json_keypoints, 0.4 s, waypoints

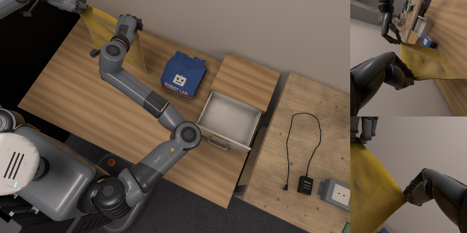R 626 80 411, 57 6 -82, 76 33 55, 0, tips 16 37 124, 24 51 125, 6 50 126, -13 48 121. L 600 313 405, 56 5 -83, -17 98 -5, 2, tips 16 -36 124, 24 -52 125, 6 -56 126, -13 -48 121. Base. Camera 193 -369 1196, 26 16 -95, 52 -86 0
{"right": {"points": [558.0, 72.8, 509.5, 618.7, 76.4, 405.5, 634.0, 83.1, 416.6], "thumb": [15.9, 36.8, 124.2], "index": [23.8, 51.4, 125.2], "middle": [5.6, 50.3, 125.7], "ring": [-12.6, 47.6, 120.6]}, "left": {"points": [533.5, 306.1, 504.2, 598.6, 323.5, 404.3, 602.3, 301.9, 405.4], "thumb": [16.3, -35.5, 124.4], "index": [23.9, -51.7, 125.3], "middle": [5.6, -56.3, 126.2], "ring": [-12.6, -47.9, 120.7]}, "base": [0.0, 0.0, 0.000]}

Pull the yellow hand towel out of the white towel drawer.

{"right": {"points": [557.4, 71.2, 510.1, 618.0, 74.7, 406.1, 633.3, 81.4, 417.2], "thumb": [20.8, 68.0, 110.4], "index": [21.8, 31.1, 116.1], "middle": [5.6, 39.2, 119.6], "ring": [-12.6, 47.8, 120.9]}, "left": {"points": [532.3, 304.8, 505.3, 597.8, 321.6, 405.7, 601.2, 301.9, 406.6], "thumb": [21.1, -67.7, 110.3], "index": [22.3, -33.3, 117.1], "middle": [5.6, -43.8, 120.1], "ring": [-12.3, -47.9, 120.7]}}
